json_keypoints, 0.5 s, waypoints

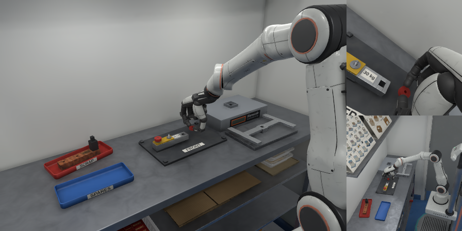R 686 -23 46, 4 1 -100, 99 16 4, 9, tips 24 46 154, 25 88 156, 9 64 89, -14 61 80, -31 59 72. Base. Camera -151 450 531, 83 -38 -40, -43 -90 -3
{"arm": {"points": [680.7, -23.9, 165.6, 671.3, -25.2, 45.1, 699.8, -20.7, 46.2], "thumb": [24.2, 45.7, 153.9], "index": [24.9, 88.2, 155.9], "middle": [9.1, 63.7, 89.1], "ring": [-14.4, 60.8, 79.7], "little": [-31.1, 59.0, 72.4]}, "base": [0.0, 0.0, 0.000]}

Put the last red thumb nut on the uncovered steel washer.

{"arm": {"points": [664.2, 66.0, 197.5, 658.0, 65.5, 77.3, 677.7, 68.8, 77.9], "thumb": [24.5, 49.0, 152.6], "index": [25.3, 85.4, 154.9], "middle": [9.2, 63.1, 89.2], "ring": [-14.4, 60.9, 79.3], "little": [-30.4, 58.8, 72.9]}, "base": [-0.2, -0.1, 0.000]}
